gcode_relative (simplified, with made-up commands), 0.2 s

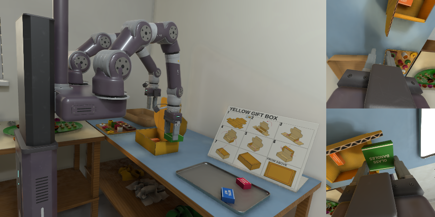R 424 -130 111, 0 -1 -100, -19 -98 1, 71. L 547 213 185, -2 1 -100, -99 12 2, 29. Base. Camera -280 -881 435, 64 75 -18, 77 -63 9

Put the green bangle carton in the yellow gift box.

T1 G91 G1 X12.4 Y44.9 Z-0.4 A0.2 B0.0 C3.4 S69.8
